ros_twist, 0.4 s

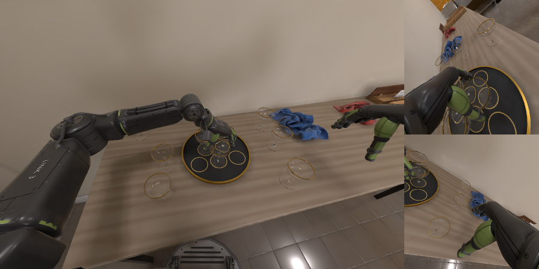R 361 -417 268, 0 0 -100, 100 1 0, 96, tips 15 -12 123, 21 106 124, 4 106 125, -13 107 122, -28 104 102. L 463 -73 118, 1 0 -100, -26 96 0, 96, tips 16 10 124, 24 -102 125, 6 -104 126, -10 -41 58, -22 -42 53. Base. Head 0 45. Camera 103 -2 546, 71 0 -71, 0 -100 0

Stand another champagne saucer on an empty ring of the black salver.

right_twist: {linear: {x: 0.000, y: 0.000, z: 0.000}, angular: {x: 0.00, y: 0.00, z: 0.00}}
right_gripper: {position: 0.096}
right_thumb: {thumb_x: 0.000, thumb_y: 0.000, thumb_z: 0.000}
right_index: {index_x: 0.000, index_y: 0.000, index_z: 0.000}
right_middle: {middle_x: 0.000, middle_y: 0.000, middle_z: 0.000}
right_ring: {ring_x: 0.000, ring_y: 0.000, ring_z: 0.000}
right_little: {little_x: 0.000, little_y: 0.000, little_z: 0.000}
left_twist: {linear: {x: 0.063, y: 0.156, z: 0.079}, angular: {x: 0.00, y: 0.00, z: 0.25}}
left_gripper: {position: 0.096}
left_thumb: {thumb_x: -0.003, thumb_y: -0.005, thumb_z: 0.003}
left_index: {index_x: 0.000, index_y: 0.001, index_z: 0.002}
left_middle: {middle_x: 0.000, middle_y: 0.000, middle_z: 0.000}
left_ring: {ring_x: 0.000, ring_y: -0.001, ring_z: 0.011}
left_little: {little_x: 0.002, little_y: 0.006, little_z: 0.009}
cmd_vel: {linear: {x: 0.000, y: 0.000}, angular: {z: 0.000}}
head: {pan: 0.00, tilt: 0.00}
